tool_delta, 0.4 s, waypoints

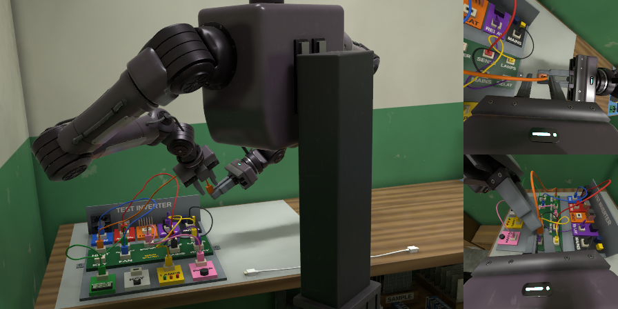R -69 434 1377, -81 50 -30, -35 0 94, 11. L -86 405 1361, 25 76 60, 82 -50 30, 34. Base. Camera 1442, -1 23 97, 100 5 0

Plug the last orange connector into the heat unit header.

R501500502500500500489 L500499500 B500500500
